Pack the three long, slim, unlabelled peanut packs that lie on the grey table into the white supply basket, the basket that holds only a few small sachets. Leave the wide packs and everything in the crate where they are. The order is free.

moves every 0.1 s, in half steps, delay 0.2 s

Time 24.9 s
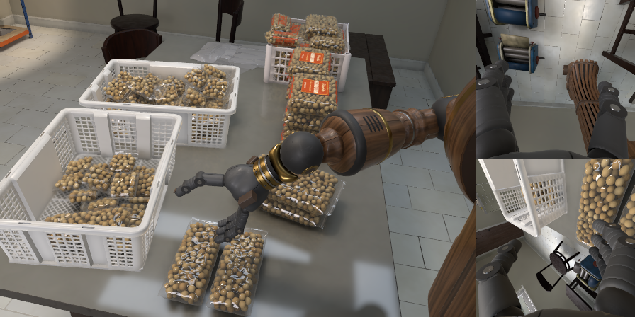C536 R494640399430571503570570487106t500438645i523561647m500561647r477561646e615596427 L472595220500600500521500598126t500576645i523426647m500426647r477426647e533491182

R529524493484504468500
R527520495484504468500
R525518497484504468500
R525518497484504468500
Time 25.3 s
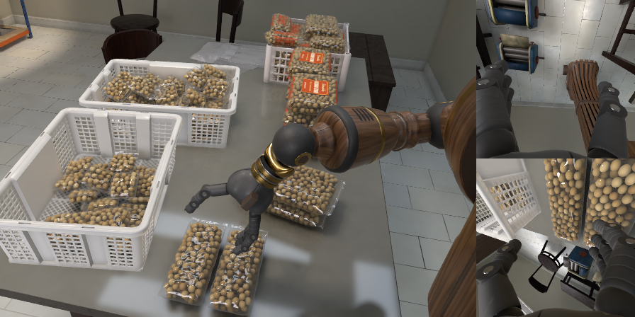C536 R500645397449586495584549477106t500438645i523561647m500561647r477561646e612600426 L472595221500600500521500598126t500576645i523426647m500426647r477426647e533491182

R526516499483504470500
R528512501481504470500
R528510503481504470500 L504498498
R522508503483504472500 L500498500
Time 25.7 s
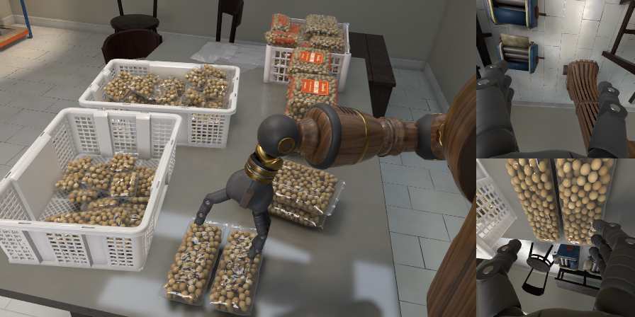C536 R506649396470594484592524470106t500438645i523561647m500561647r477561646e607605424 L472595220500600500520500598126t500576645i523426647m500426647r477426647e534491182

R518506504487504476500 L496500503
R511504505490504483500
R510502503493502487500
R508500501497500494500 L502498498
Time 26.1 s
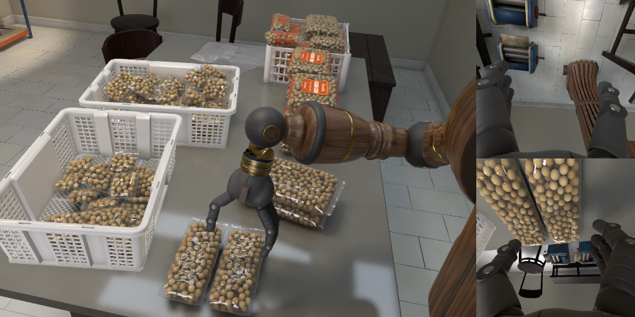C536 R511651397487596474594504465106t500438645i523561647m500561647r477561646e603609422 L471595221500600500521500598126t500576645i523426647m500426647r477426647e533491183

R504498498498500498500
hold
hold
R502518498
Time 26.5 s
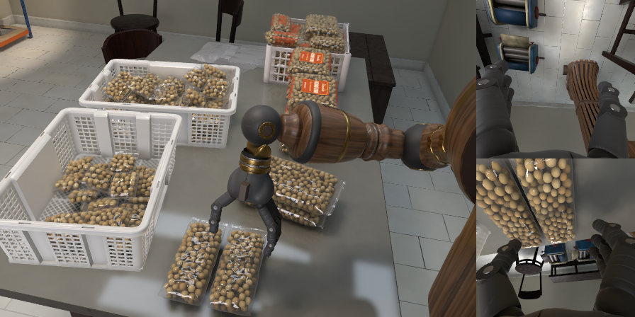C536 R512651397490595472594500465106t500438645i523561647m500561647r477561646e602610421 L472595220500600500521500598126t500576645i523426647m500426647r477426647e533491182

R507536495
R513554492500498500500
R515566492
R509560491
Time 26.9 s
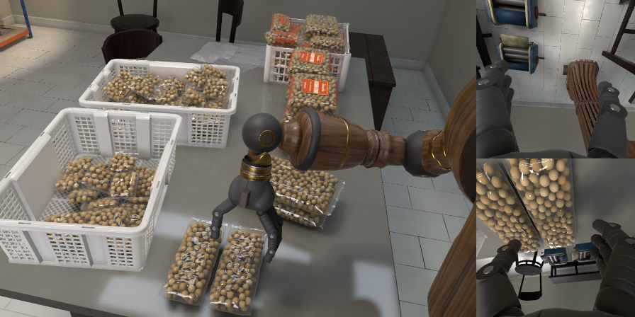C536 R513658396490595472594500465106t500438645i523561647m500561647r477561646e604614417 L472595221500600500521500598126t500576645i523426647m500426647r477426647e533491182

R505546493
R505536495
R506530497
R506524497
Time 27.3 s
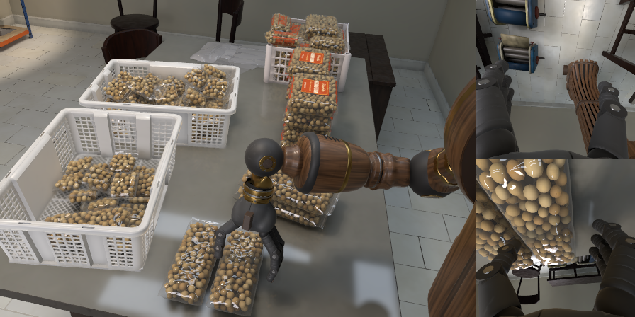C536 R515669395490595472594500466106t500438645i523561647m500561647r477561646e606620411 L471595220500600500520500598126t500576645i523426647m500426647r477426647e533491182

R504520497
R502514498
R502510500t500501501
hold
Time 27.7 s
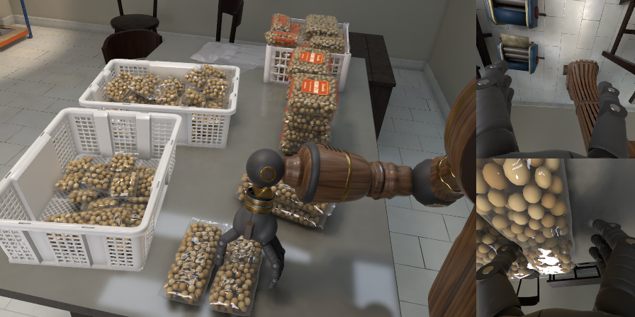C536 R515674394490595472594500466107t500436644i523561647m500561647r477561646e607622408 L472595220500600500521500598126t500576645i523426647m500426647r477426647e533491182

R502502498
Rt500502501
hold
hold
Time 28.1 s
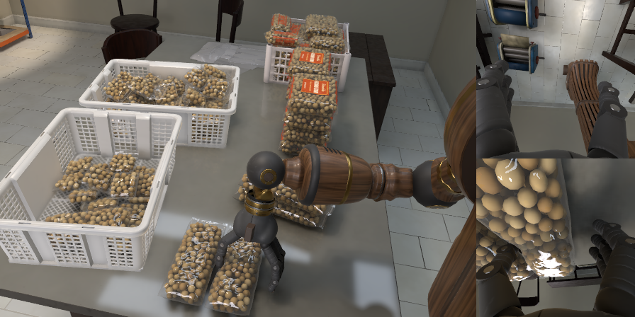C536 R516674394490595472594500466107t500436645i523561647m500561647r477561646e607623408 L472595220500600500521500598126t500576645i523426647m500426647r477426647e533491182

hold
hold
Rt500502500
hold
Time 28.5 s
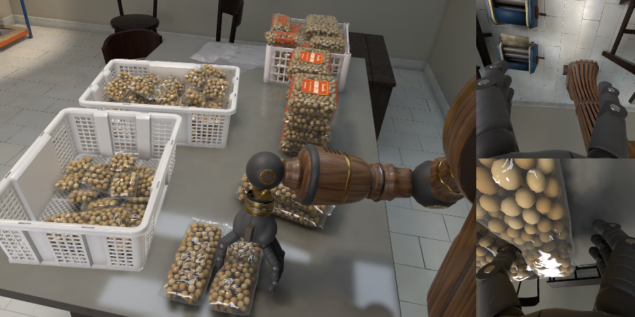C536 R516674394490595472594500466107t500437645i523561647m500561647r477561646e607623408 L472595220500600500520500598126t500576645i523426647m500426647r477426647e534491182

hold
R500502502
hold
hold
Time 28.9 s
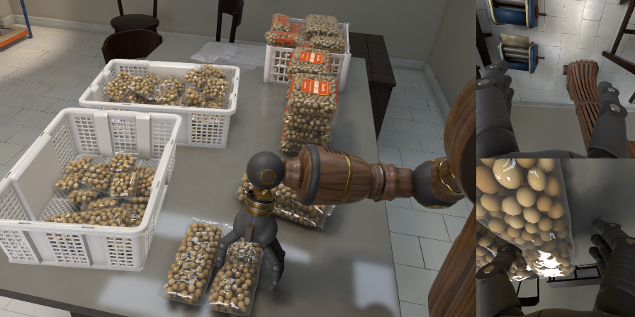C536 R515674394490595472594500466106t500437645i523561647m500561647r477561646e607622408 L471595220500600500521500598126t500576645i523426647m500426647r477426647e533491183

hold
R500500498500498500500
hold
hold
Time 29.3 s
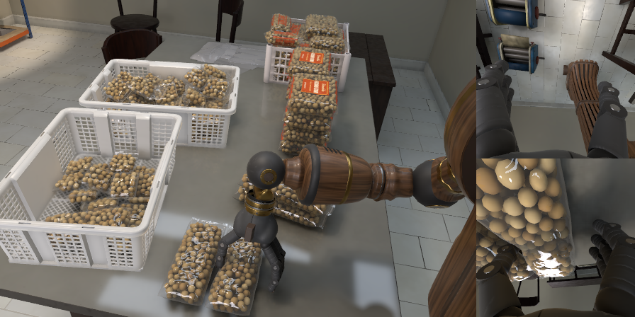C536 R516674394489595472594500466106t500438645i523561647m500561647r477561646e607622408 L472595221500600500521500598126t500576645i523426647m500426647r477426647e533491182

hold
R502500500
hold
R500500500500500498500
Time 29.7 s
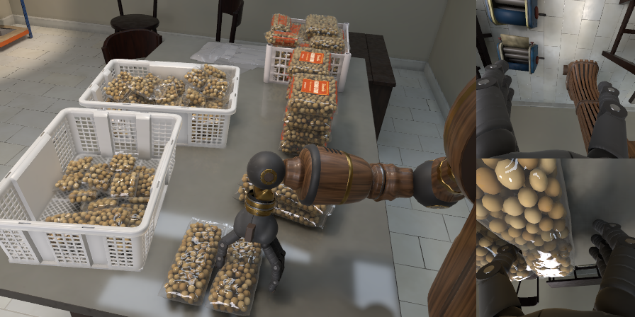C536 R516674394489595472594501466106t500437645i523561647m500561647r477561646e608622408 L472595221500600500521500598126t500576645i523426647m500426647r477426647e533491182

R498502500
hold
hold
hold
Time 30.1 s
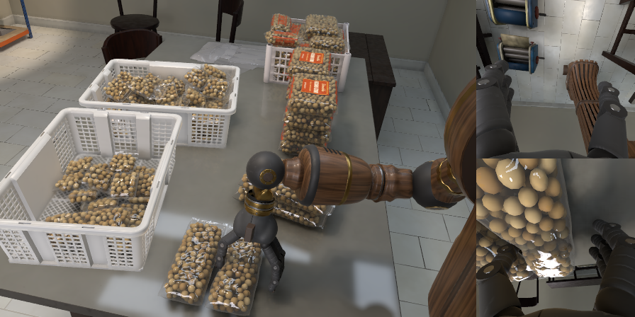C536 R516675394490596472594500466106t500437645i523561647m500561647r477561646e607623408 L471595220500600500521500598126t500576645i523426647m500426647r477426647e533491182

Rt500501501
hold
R502500500 L500500502
Rt500501500
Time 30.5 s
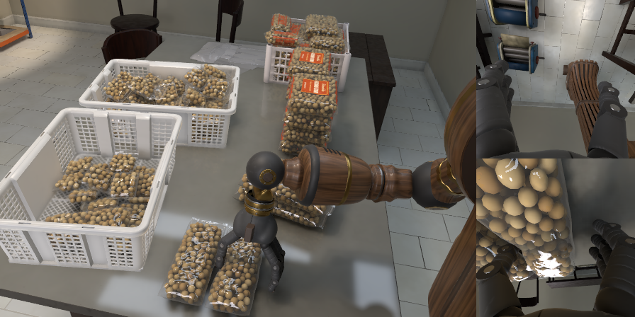C536 R516674394490596472594500466106t500437645i523561647m500561647r477561646e607623408 L472595220500600500520500598126t500576645i523426647m500426647r477426647e533491182

hold
hold
hold
hold
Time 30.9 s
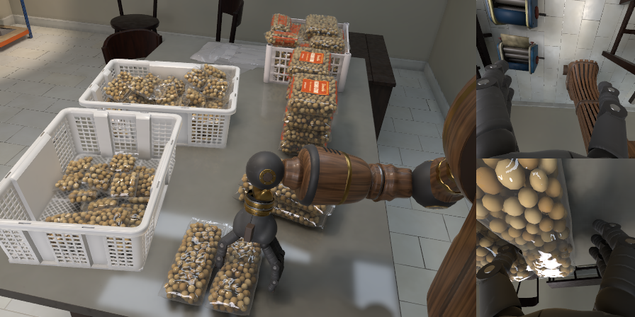C536 R515675394490596472594500466106t500438645i523561647m500561647r477561646e607623408 L472595220500600500520500598126t500576645i523426647m500426647r477426647e533491182

hold
L496500503
Rt500501500
hold
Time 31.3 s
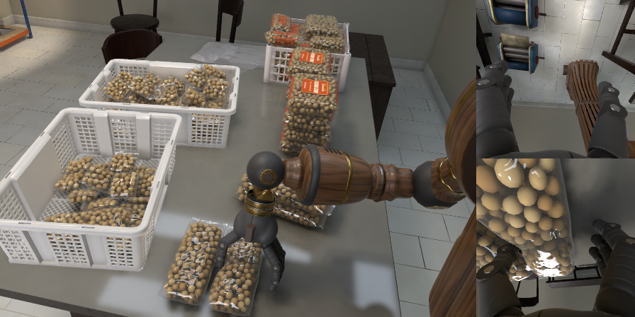C536 R516674394490596472594500466106t500437645i523561647m500561647r477561646e607622408 L472595220500600500521500598126t500576645i523426647m500426647r477426647e533491183

hold
hold
hold
Rt500506500i500494500m500494500r500494500
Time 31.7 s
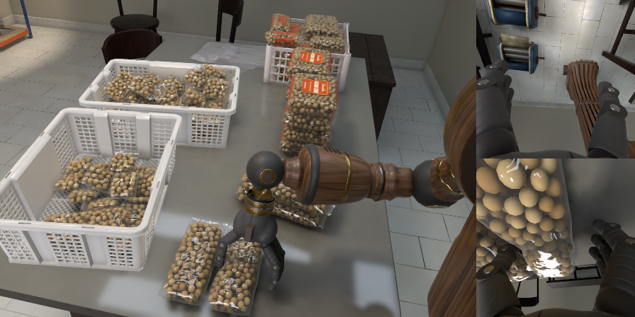C536 R516674394490596472594500466106t500437645i523561647m500561647r477561646e607622408 L471595221500600500521500598126t500576645i523426647m500426647r477426647e533490183

R500500498t500512500i500488500m500488500r500487500
Rt500512500i500488500m500488500r500487500
Ri500488500m500488500r500487500
Rt500507500i500488500m500488500r500488500
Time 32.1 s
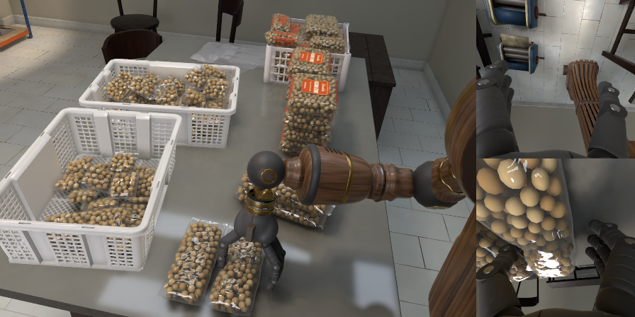C536 R516674394490596472594500466089t500444645i523551647m500551647r477550646e607623408 L472595221500600500521500598126t500576645i523426647m500426647r477426647e533491182

Rt500506500i500488500m500488500r500489500
Rt500509500i500495500m500495500r500495500
Rt500511500i500495500m500495500r500495500
Rt500512500
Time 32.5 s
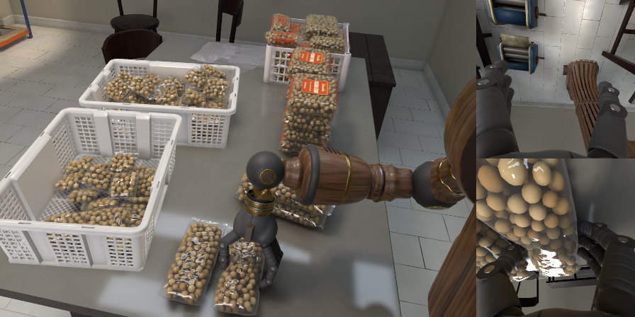C536 R516674394490596472594500466073t500449645i523538647m500539647r477539646e607623408 L472595220500600500521500598126t500576645i523426647m500426647r477426647e533491182

Rt500501500i500499500m500499500r500499500
Rt500505500i500496500m500496500r500496500
R502500500t500510499i500494499m500494499r500494499
Rt500513499i500493499m500493499r500492499
Rt500513499i500494499m500493499r500493499
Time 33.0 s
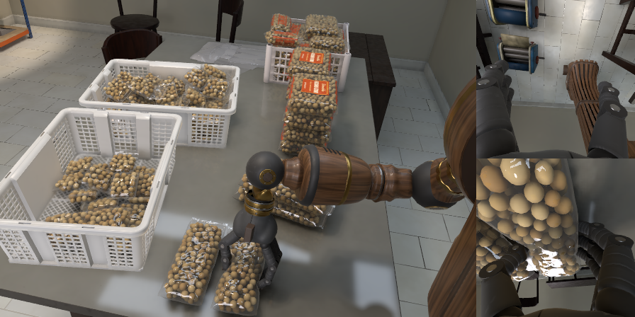C536 R516674394490596472594500466066t500453645i523535647m500537647r477537647e607623408 L472595220500600500520500598126t500576645i523426647m500426647r477426647e533491182

Rt500512499i500494499m500493499r500493499
Ri500494500m500493500r500493500
Rt500506500m500495500
Rt500504500i500497500
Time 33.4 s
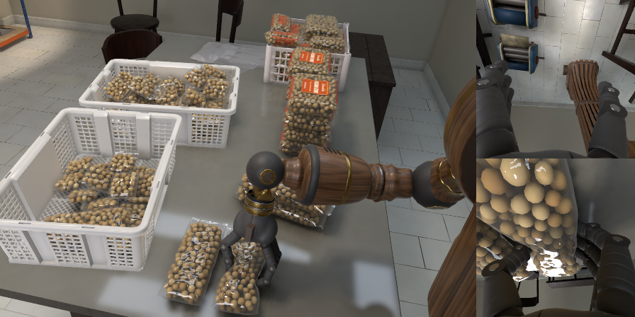C536 R516675394490596472594500466052t500462644i523530646m500531646r477532646e607623408 L472595220500600500521500598126t500576645i523426647m500426647r477426647e533491182

Rt500503500
Rt500502500m500498500r500497500
Ri500499500m500499500r500498500 L502498498
Rt500502500
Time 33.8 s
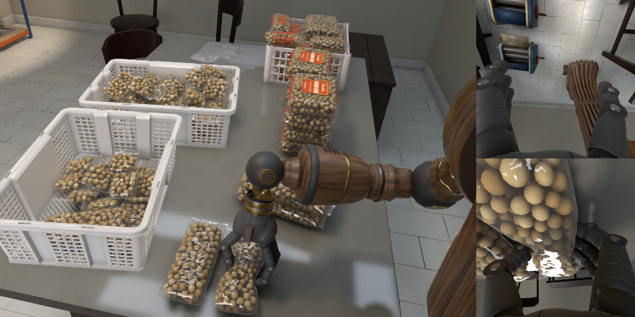C536 R516675394490596472594500466050t500462644i523528646m500529646r477530646e607623408 L472595220500600500520500598126t500576645i523426647m500426647r477426647e534491182

Rt500502500 L498500502
Rt500502500
hold
Rt500502500i500499500
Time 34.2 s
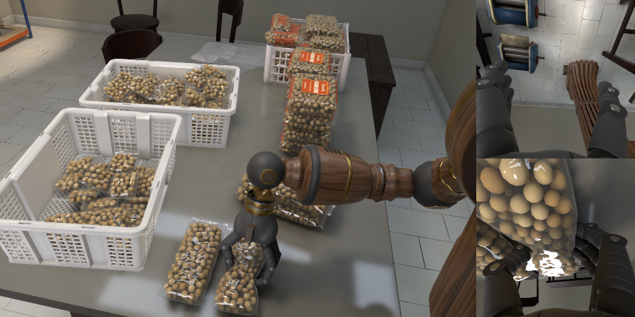C536 R516674394490596472594500466051t500460645i523528646m500529646r477530647e607623408 L472595220500600500521500598126t500576645i523426647m500426647r477426647e533491182

Rr500499500 L502498500
R500498498t500503500r500498500 L502500498
R500492498t500507500i500497500m500497500r500496500
R500480500t500507499r500496499 L500500500
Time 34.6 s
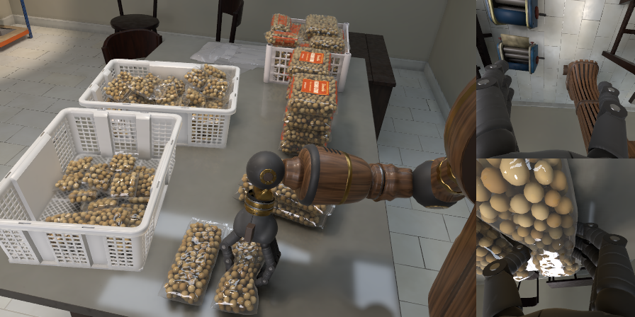C536 R516674394490596472594500466052t500460645i523529647m500529646r477530647e607623408 L472595220500600500521500598126t500576645i523426647m500426647r477426647e533491182

R500464500i500496499
R496446500t500506499r500496499
R484426500500506502500
R469410502502514502500m500497500
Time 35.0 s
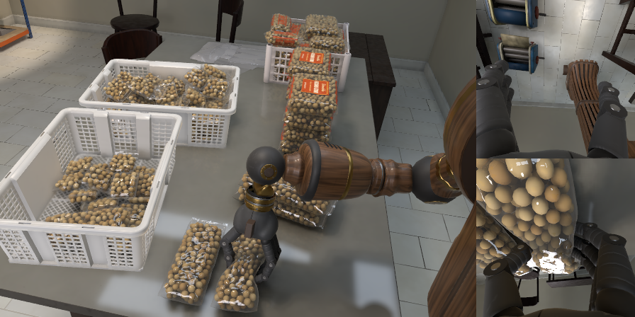C536 R516669394490596472594500466049t500462645i523528647m500528646r477529647e607619412 L472595220500600500521500598126t500576645i523426647m500426647r477426647e533491182

R453408502502518504500
R443414503500522504500t500506500
R435420504499526506500i500497500
R431424506499528506500
